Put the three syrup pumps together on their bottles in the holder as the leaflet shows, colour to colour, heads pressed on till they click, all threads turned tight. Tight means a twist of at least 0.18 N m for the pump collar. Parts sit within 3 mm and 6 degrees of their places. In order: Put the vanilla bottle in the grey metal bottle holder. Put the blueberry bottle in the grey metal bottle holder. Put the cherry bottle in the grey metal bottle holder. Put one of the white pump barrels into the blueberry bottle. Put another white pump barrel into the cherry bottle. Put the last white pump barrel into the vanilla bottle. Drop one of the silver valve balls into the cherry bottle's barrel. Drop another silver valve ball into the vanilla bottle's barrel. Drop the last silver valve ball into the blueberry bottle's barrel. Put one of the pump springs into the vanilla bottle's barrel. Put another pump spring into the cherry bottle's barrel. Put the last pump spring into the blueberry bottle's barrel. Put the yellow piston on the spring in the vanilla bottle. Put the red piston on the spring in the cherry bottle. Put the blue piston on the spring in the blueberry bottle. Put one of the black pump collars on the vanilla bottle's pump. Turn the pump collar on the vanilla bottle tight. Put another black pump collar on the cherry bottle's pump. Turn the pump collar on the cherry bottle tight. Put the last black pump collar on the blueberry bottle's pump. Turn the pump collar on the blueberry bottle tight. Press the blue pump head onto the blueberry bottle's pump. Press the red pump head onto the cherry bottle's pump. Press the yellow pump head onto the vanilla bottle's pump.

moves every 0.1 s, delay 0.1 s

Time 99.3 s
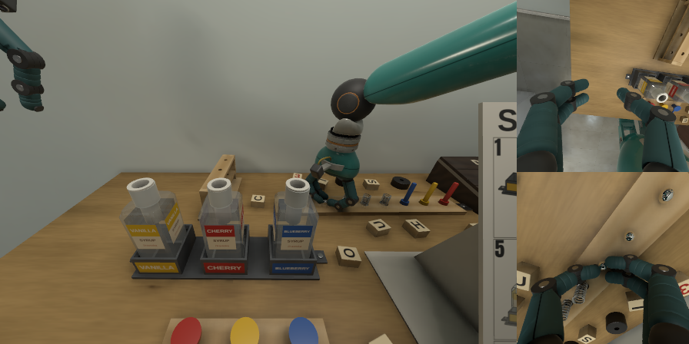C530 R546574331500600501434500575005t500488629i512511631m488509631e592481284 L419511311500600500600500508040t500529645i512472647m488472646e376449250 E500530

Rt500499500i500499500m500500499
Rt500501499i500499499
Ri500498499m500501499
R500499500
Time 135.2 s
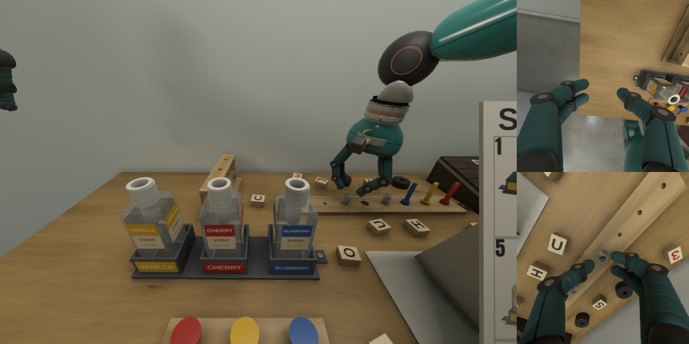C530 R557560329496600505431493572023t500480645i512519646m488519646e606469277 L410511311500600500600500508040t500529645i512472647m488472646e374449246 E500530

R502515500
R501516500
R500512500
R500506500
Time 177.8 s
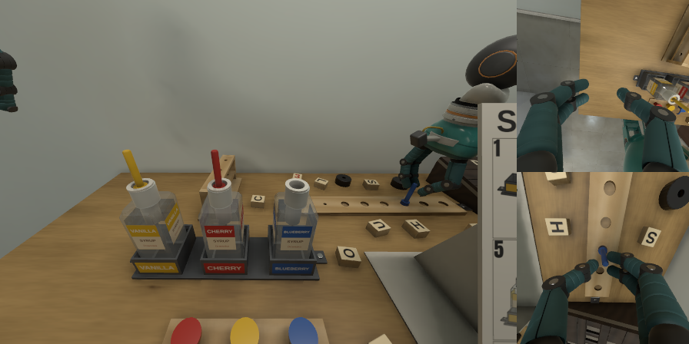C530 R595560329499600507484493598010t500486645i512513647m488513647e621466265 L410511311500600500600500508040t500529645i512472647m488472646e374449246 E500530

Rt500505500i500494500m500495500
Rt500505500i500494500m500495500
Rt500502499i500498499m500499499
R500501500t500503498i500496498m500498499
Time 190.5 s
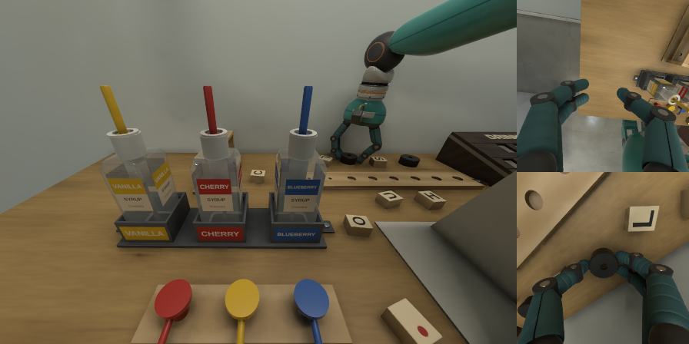C530 R568555358498600502421497561036t500473646i512526647m488526647e597472292 L410494312500600501600500508040t500529645i512472647m488472646e372444249 E500530

R500499500t500523491i500483494m500483494
R500494500500499500500
R498486499500496500500
R492478495500487500500
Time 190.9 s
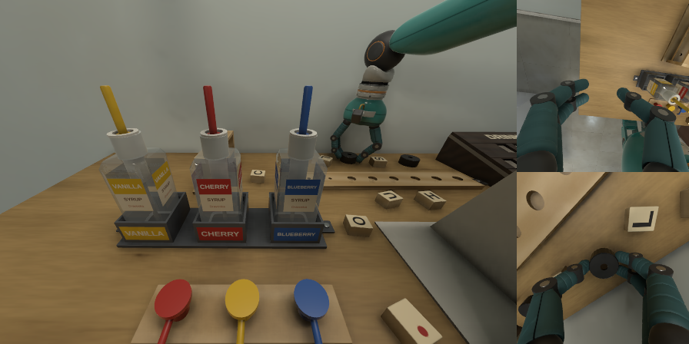C530 R568554358498600502420497561033t500475645i512525646m488525646e597472292 L410494312500600501600500508040t500529645i512472647m488472646e372444249 E500530

R484472491500477500500
R474472486500471500500
R467476481500469500500e499483500
R465478479500468500500
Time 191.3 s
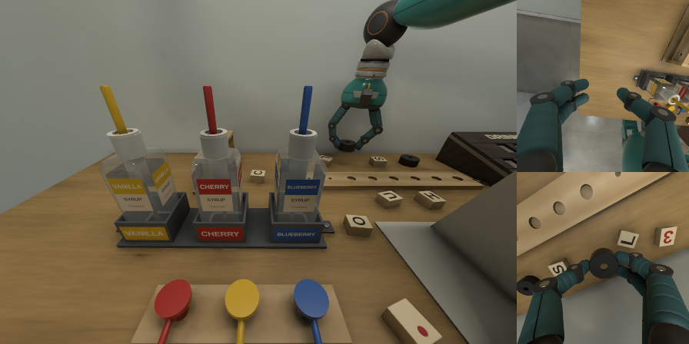C530 R561543355497600501406497534033t500475645i512525646m488525646e599466291 L410494312500600501600500508040t500529645i512472647m488472646e372444249 E500530

R464480479500468500500
R463481479500468500500
R463480480500468500500
R464480479500468500500e487488505
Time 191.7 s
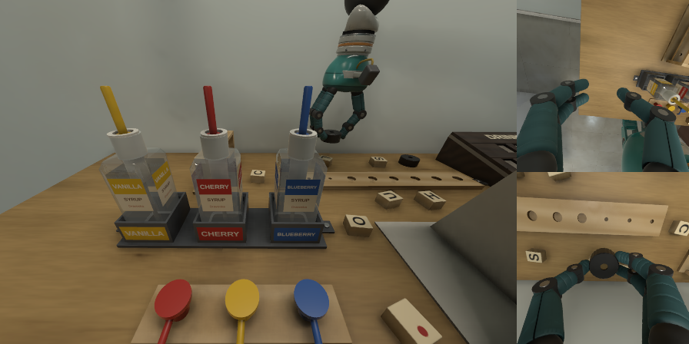C530 R545533346497600500401497485033t500475645i512525646m488525646e596461292 L410494312500600501600500508040t500529645i512472647m488472646e372444249 E500530

R463480479500468500500
R464480479499468500500
R464480480499469500500
R464480480500469500500
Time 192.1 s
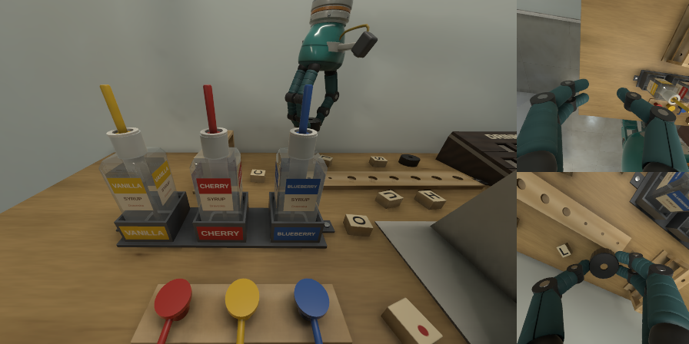C530 R528524337498600498420497440033t500475645i512525646m488525646e590456294 L410493312500600501600500508040t500529645i512472647m488472646e372444249 E500530

R463480479500468500500e477489505
R463480479500468500500e474488505
R464480479500468500500e474490504
R464481479500468500500
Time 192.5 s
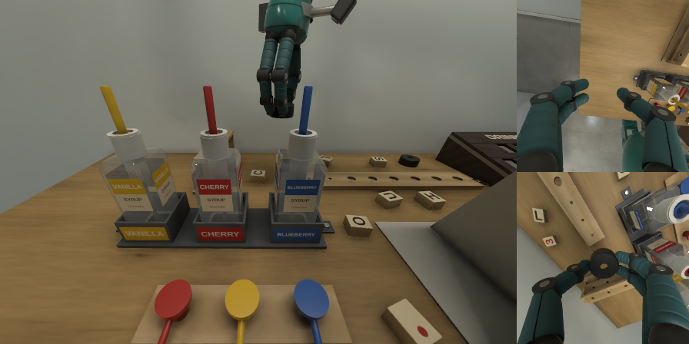C530 R512515328499600497458497409033t500475645i512525646m488525646e580452297 L410494312500600501600500508040t500529645i512472647m488472646e372444249 E500530

R464480480500468500500
R463482479500468500500
R462482479500469500500
R462484478500469500500e465492499
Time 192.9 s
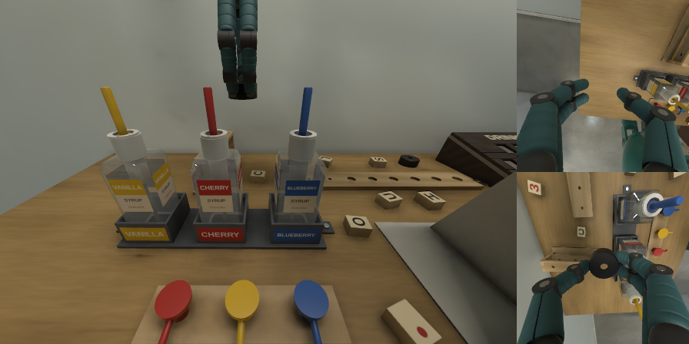C530 R496507318500600497506497400033t500475645i512525646m488525646e567449298 L410494312500600501600500508040t500529645i512472647m488472646e372444248 E500530

R462487478500468500500e465492497
R461489478500468500500e462496496
R460490478500468501500e462497494
R461493478500468501500e462497492
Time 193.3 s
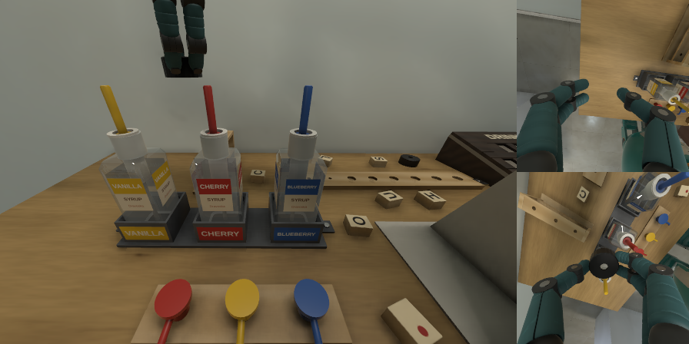C530 R479500309502600497552496415033t500475645i512525646m488525646e550446297 L410494312500600501600500508040t500529645i512472647m488472646e372444249 E500530

R464497480501470500500
R477510487500479500500
R490517494500488501500
R498514499
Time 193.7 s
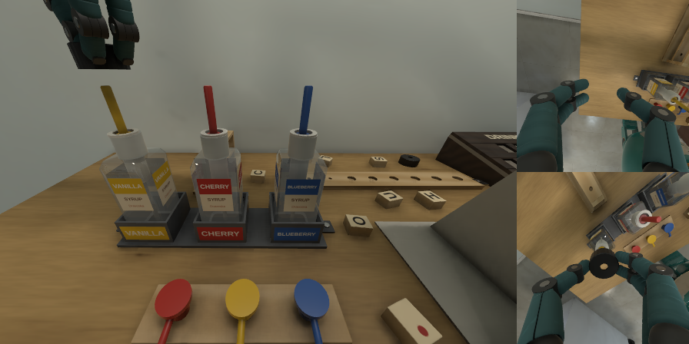C530 R464500301503600498583496444033t500475645i512525646m488525646e536446294 L410494312500600501600500508040t500529645i512472647m488472646e372444249 E500530

R500506500
R500502500500500500500
hold
hold
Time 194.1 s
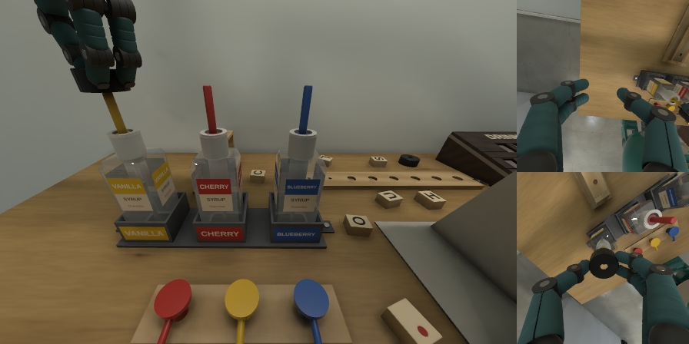C530 R463504301503600498585497448033t500475645i512525646m488525646e536449295 L410494312500600501600500508040t500529645i512472647m488472646e372444249 E500530

hold
R501504499500500499500
R502508499499500498500
R501507499
R500503500
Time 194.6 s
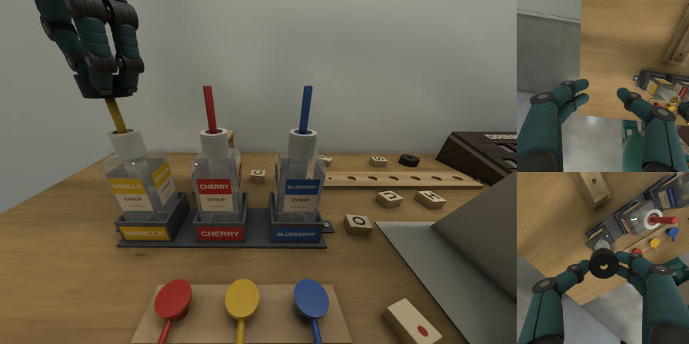C530 R464506300504600498585495448033t500475645i512525646m488525646e535450295 L410494312500600501600500508040t500529645i512472647m488472646e372444249 E500530

hold
hold
R499501500
hold
R499501500
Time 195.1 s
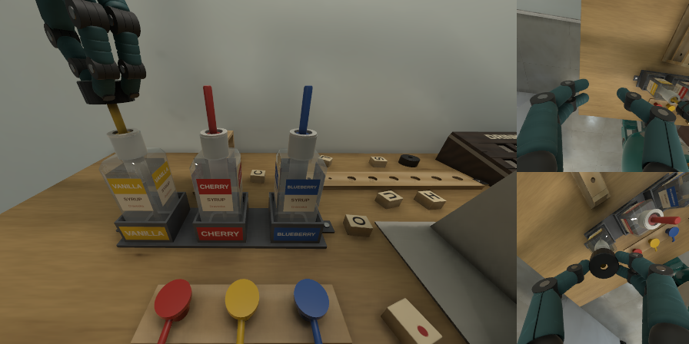C530 R464507300504600497585495448033t500475645i512525646m488525646e535450295 L410494312500600501600500508040t500529645i512472647m488472646e372444249 E500530

R499502500
R500503500
R500505500
R501508501
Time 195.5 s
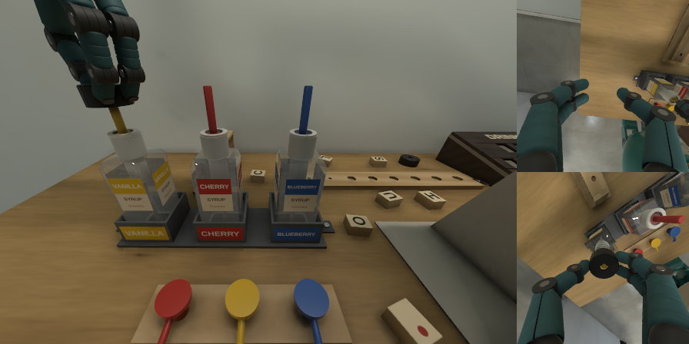C530 R463508300504600497585495448033t500475645i512525646m488525646e535451295 L410494312500600501600500508040t500529645i512472647m488472646e372444249 E500530

R501512501
R501514501
R501513500
R501509500
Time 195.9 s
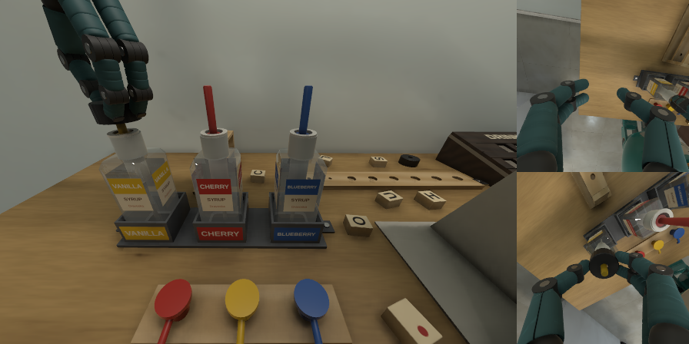C530 R464512301504600497585495448033t500475645i512525646m488525646e535454295 L410494312500600501600500508040t500529645i512472647m488472646e372444249 E500530

R500504500e500499500
Re500496499
R500500500
hold
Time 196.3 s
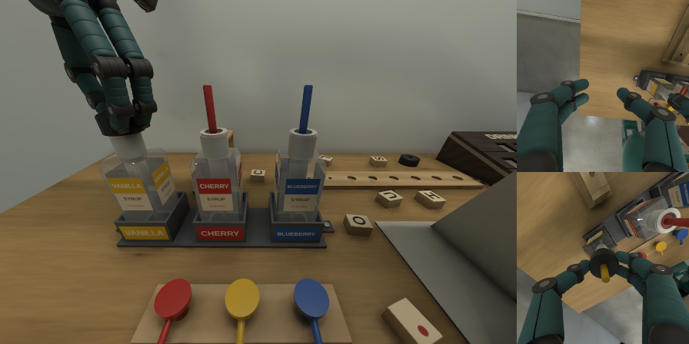C530 R464515300504600498585495448033t500475645i512525646m488525646e536454295 L410494312500600501600500508040t500529645i512472647m488472646e372444249 E500530

hold
hold
hold
hold
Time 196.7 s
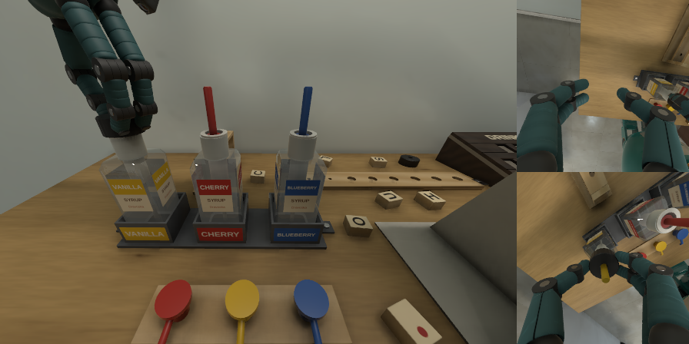C530 R464515300504600497585495448033t500475645i512525646m488525646e536454295 L410494312500600501600500508040t500529645i512472647m488472646e372444248 E500530

R500499501495500503500
R501499502491500506500
R502501503491500505500
R501502502494500503500
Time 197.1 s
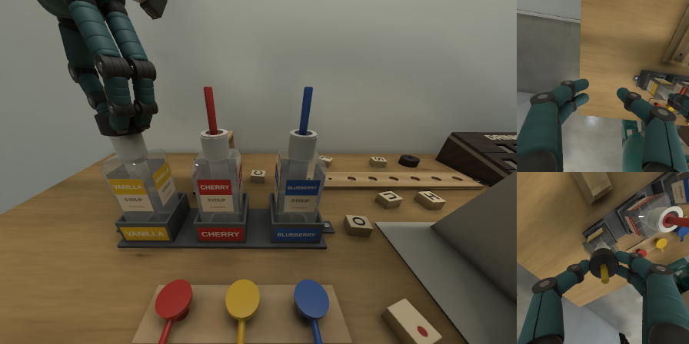C530 R464515301500600491585495448033t500475645i512525646m488525646e538457296 L410494312500600501600500508040t500529645i512472647m488472646e372444249 E500530

R500502500
R500502499
R499501499500500500500
R499501499
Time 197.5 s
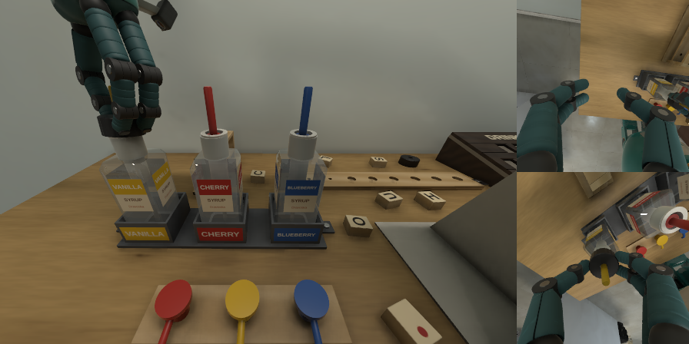C530 R464516301497599485585495448033t500475645i512525646m488525646e539459297 L410494312500600501600500508040t500529645i512472647m488472646e372444249 E500530

hold
R499501498
R499501498502500499500
R499502499504500498500
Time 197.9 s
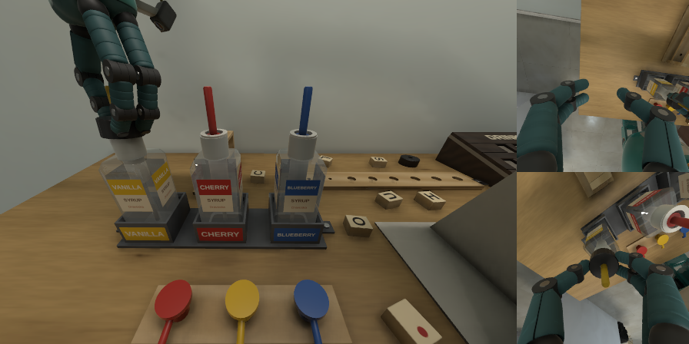C530 R464516300497599485585495448033t500475645i512525646m488525646e539459297 L410494312500600501600500508040t500529645i512472647m488472646e372444248 E500530

R499502499507500496500
R499503499509500494500
R500502499507500496500
hold
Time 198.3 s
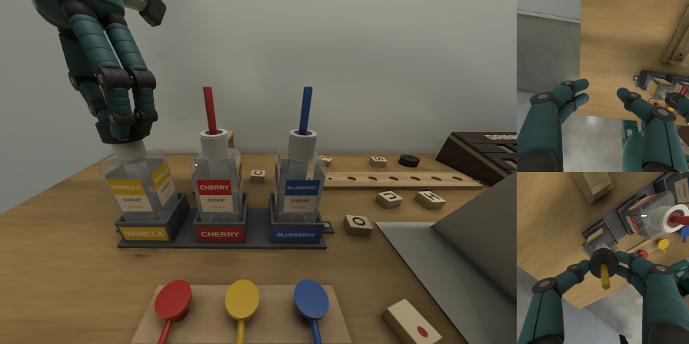C530 R463517300503600495585495448033t500475645i512525646m488525646e536457296 L410494312500600501600500508040t500529645i512472647m488472646e372444248 E500530

hold
R500502500
R499503500
R499503500
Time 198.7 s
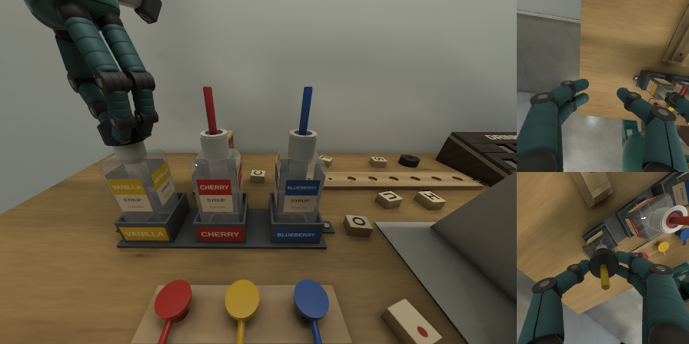C530 R464518300504600497585495448033t500475645i512525646m488525646e536456296 L410494312500600501600500508040t500529645i512472647m488472646e372444248 E500530

R500502500499502500500
R500502500499511500500
R500502500500523500500e501497500
R500502500500537500500
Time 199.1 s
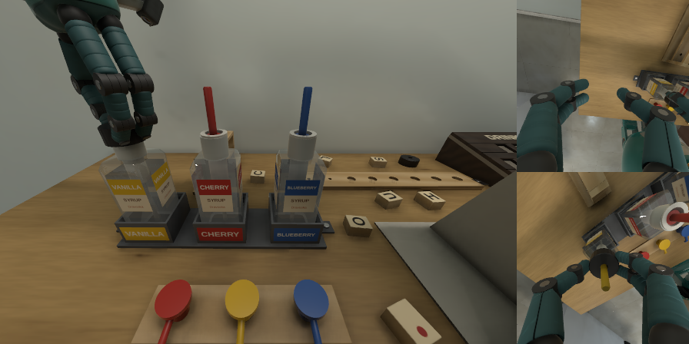C530 R463518300504600497581495442033t500475645i512525646m488525646e535457296 L410494312500600501600500508040t500529645i512472647m488472646e372444248 E500530

R500502500499547500500
R501502500499553500500e505497502
R501502500499555500500
R500502499499555500500
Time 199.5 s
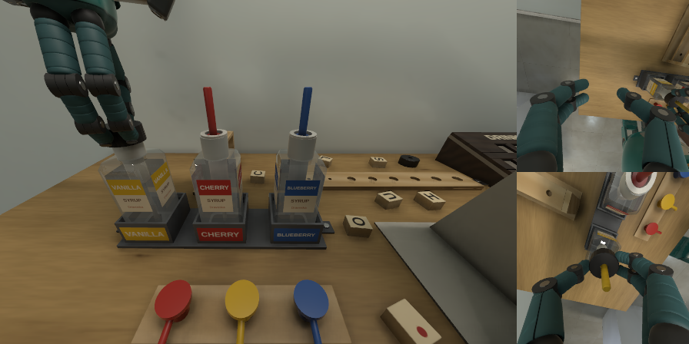C530 R464518300501600495529495404033t500475645i512525646m488525646e537455296 L410494312500600501600500508040t500529645i512472647m488472646e372444249 E500530

R500502499499556500500e505493500
R500503499499556500500
R500503499499555500500
R500502499499555500500e503493500
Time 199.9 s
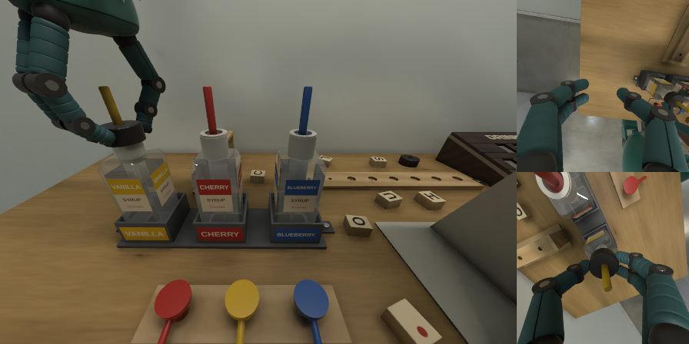C530 R464518300497600496448495414033t500475645i512525646m488525646e540452296 L410494312500600501600500508040t500529645i512472647m488472646e372444248 E500530

R500502499499556500500
R500503499499556500500e500490498
R500503499500555500500
R499503499500555500500
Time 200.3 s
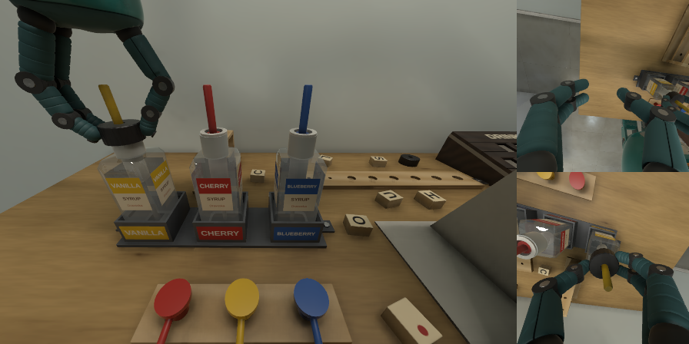C530 R464518300495600499402495481033t500475645i512525646m488525646e541448296 L410493312500600501600500508040t500529645i512472647m488472646e372444249 E500530

R499503499499555500500e497489496
R499503499499555501500
R499503499500556500500
R499503500499556500500e492489494
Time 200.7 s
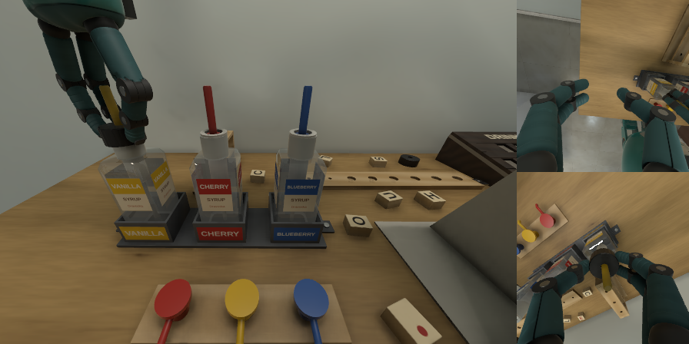C530 R464518300496600504420495560033t500475645i512525646m488525646e539443294 L410494312500600501600500508040t500529645i512472647m488472646e372444249 E500530

R499503500499555500500
R499503500500555500500
R499503500500555500500
R499503500500555500500e490491493
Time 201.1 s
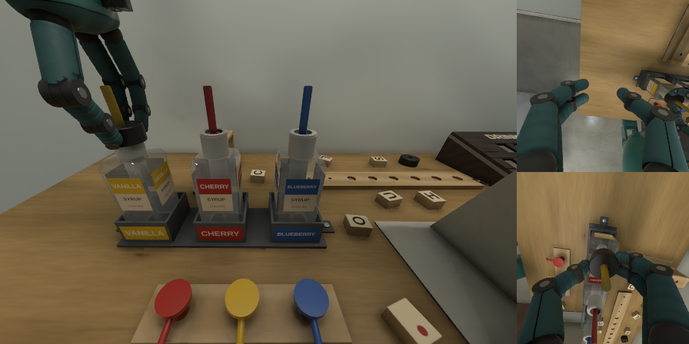C530 R464518300500600505491495599033t500475645i512525646m488525646e535439292 L410494312500600501600500508040t500529645i512472647m488472646e372444249 E500530

R499503501500556500500t500520493m500483494
R499503501500555500500e490493494
R500503500499551500500
R500503500499542500500e494495494
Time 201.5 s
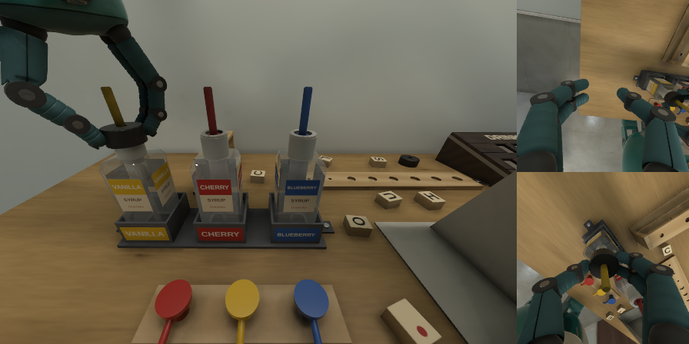C530 R464519300504600504567495574033t500475645i512525646m488525646e531436289 L410494312500600501600500508040t500529645i512472647m488472646e372444249 E500530

R500503500500530500500
R500503500500516500500
hold
hold
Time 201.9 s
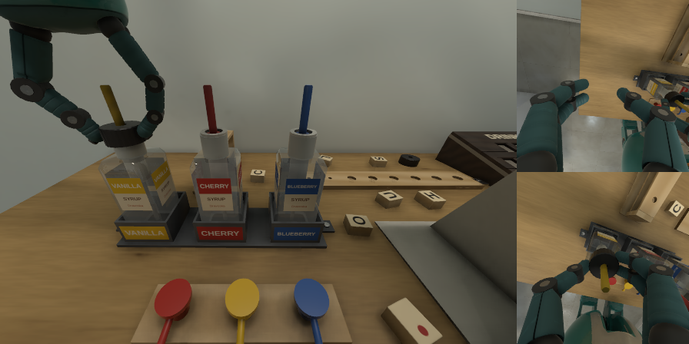C530 R463518300505600502593495536033t500475645i512525646m488525646e530433287 L410494312500600501600500508040t500529645i512472647m488472646e372444249 E500530

hold
Rt500510497i500492498m500491498
Rt500499500i500499500m500499500
Rt500498500i500501500m500501500
Rt500498500i500503500m500503500
Rt500497500i500504500m500504500
Rt500494500i500507500m500507500
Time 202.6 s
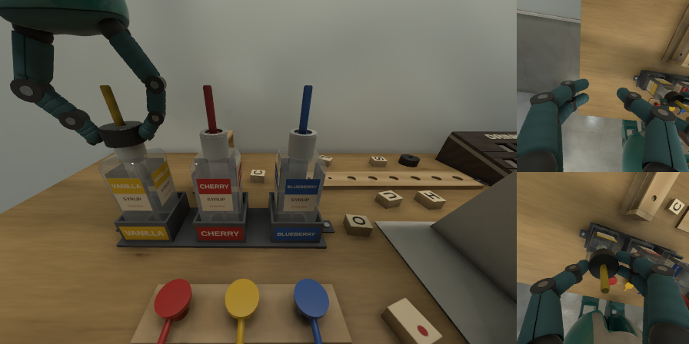C530 R464518300505600502593495535037t500472645i512526646m488527646e530433287 L410494312500600501600500508040t500529645i512472647m488472646e372444249 E500530

Rt500493500
Rt500495501
Rm500502501
hold
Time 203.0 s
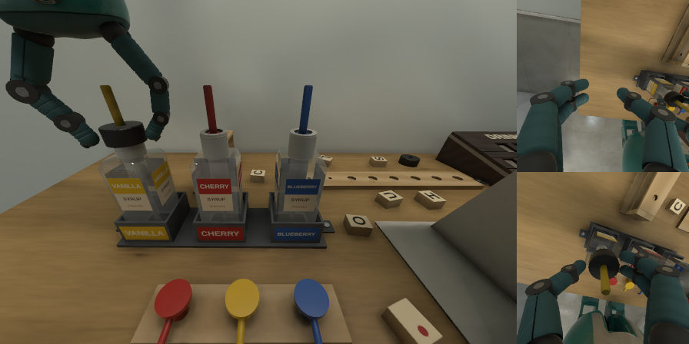C530 R464519300505600501593495536050t500466645i512533646m488533646e530434287 L410494312500600501600500508040t500529645i512472647m488472646e372444249 E500530

R500500500500495500500
R500500500500485500500
R500500500500472500500
R501500499500460500500e505504504
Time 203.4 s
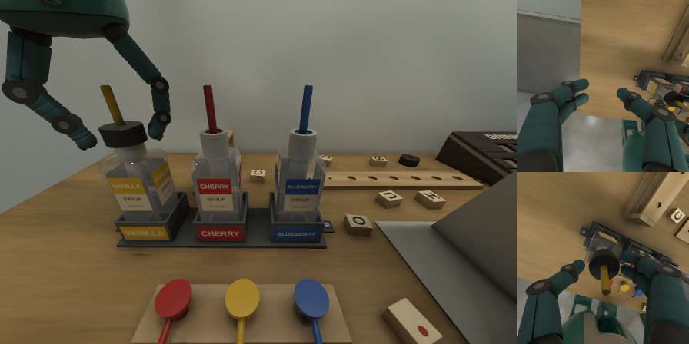C530 R463519300504600502586495550051t500465646i512533646m488534647e530434288 L410494312500600501600500508040t500529645i512472647m488472646e372444249 E500530

R501500499501452500500
R500500500501449500500
R501500500500448500500e508507506
R501500500500448500500
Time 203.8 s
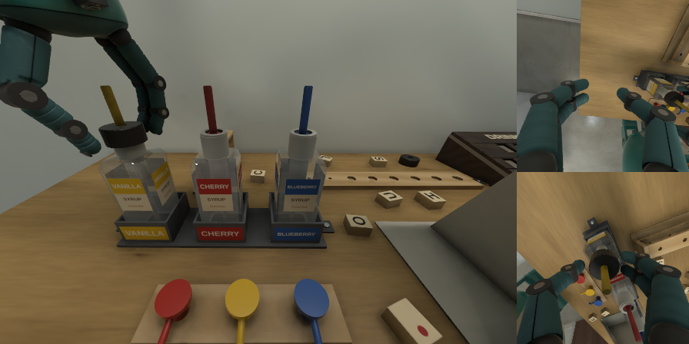C530 R464519300502600505531495595051t500465646i512533646m488534647e533437290 L410494312500600501600500508040t500529645i512472647m488472646e372444249 E500530

R500499500500448500500
R500500500500448500500e507510506
R501500501501448500500
R501500501501448500500
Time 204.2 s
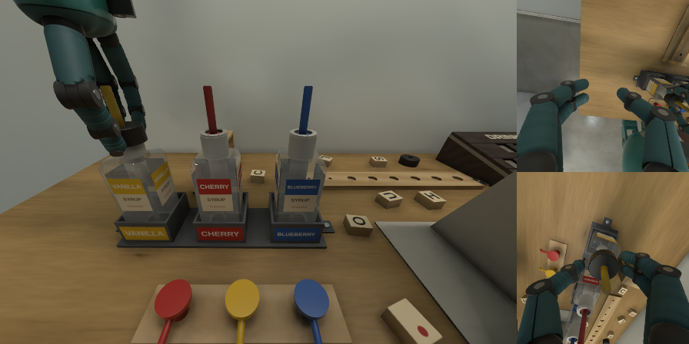C530 R464519300498600505454495589051t500465646i512533646m488534647e537441293 L410494312500600501600500508040t500529645i512472647m488472646e372444248 E500530

R500501500500448500500e507510505
R500500500500448500500
R500500501500448500500
R500499501500448500500e502510503
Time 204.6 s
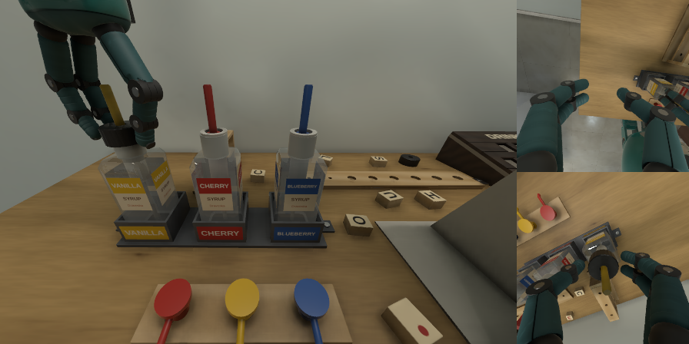C530 R464519300495600502405495529051t500465646i512533646m488534647e540445295 L410493312500600501600500508040t500529645i512472647m488472646e372444249 E500530

R500500501500447500500
R499500500501447500500e500507501
R500501500501448500500
R500500501501448500500
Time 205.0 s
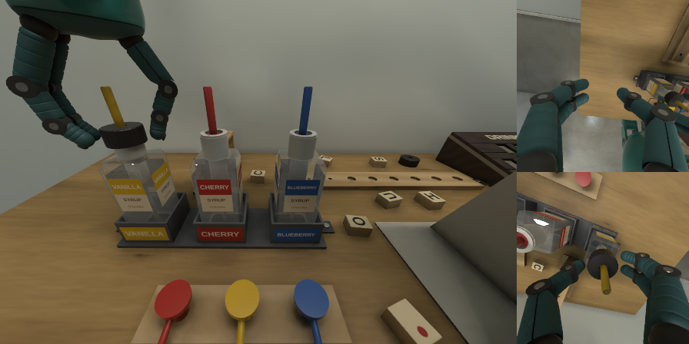C530 R464519300495600498412495452051t500465646i512533646m488534647e541450296 L410494312500600501600500508040t500529645i512472647m488472646e372444248 E500530

R500501501500448500500e496508501
R499500500500448500500
R499500500501448500500
R499499500501448500500e494503498
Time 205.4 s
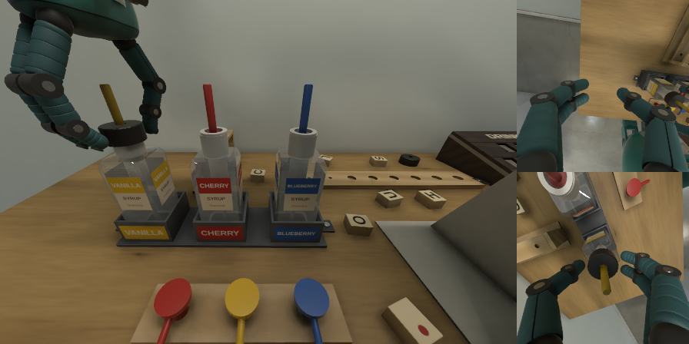C530 R464519300498600495472495404051t500465646i512533646m488534647e539453297 L410493312500600501600500508040t500529645i512472647m488472646e372444249 E500530

R500500500500448500500
R500501500500448500500
R499502500501448500500e495504499
R499499500501449500500
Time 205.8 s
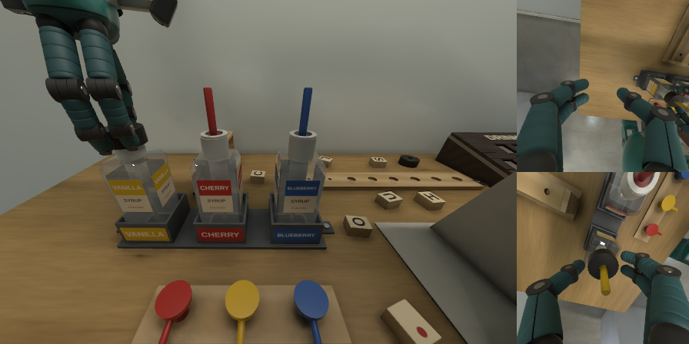C530 R464519300502600495549494413051t500465646i512533646m488534647e537457296 L410494312500600501600500508040t500529645i512472647m488472646e372444248 E500530

R500499499501455500500
R500500499500466500500
R500501500500479500500
R500500501500491500500
